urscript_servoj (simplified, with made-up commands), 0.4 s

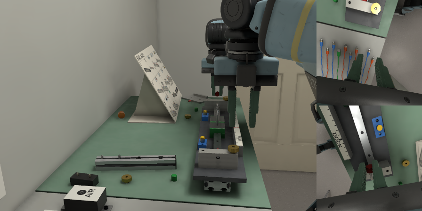R joints 116 38 -83 120 -85 97 -4, 410 -133 993, 0 0 -100, 100 -6 0, 14. L joints 146 79 -101 124 -74 103 -44, 370 380 1066, 0 0 -100, -100 1 0, 26. Torso joints 421. Base. Camera 428 964 1268, 17 -94 -28, -98 -17 -3
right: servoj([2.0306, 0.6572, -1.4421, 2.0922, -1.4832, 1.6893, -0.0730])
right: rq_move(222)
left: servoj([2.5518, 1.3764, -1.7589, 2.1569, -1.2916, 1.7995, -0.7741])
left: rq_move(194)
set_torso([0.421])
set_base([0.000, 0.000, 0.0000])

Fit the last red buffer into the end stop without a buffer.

right: servoj([1.9598, 0.6403, -1.4879, 2.0930, -1.5786, 1.6415, -0.1117])
right: rq_move(255)
left: servoj([2.5519, 1.3774, -1.7588, 2.1567, -1.2913, 1.7992, -0.7750])
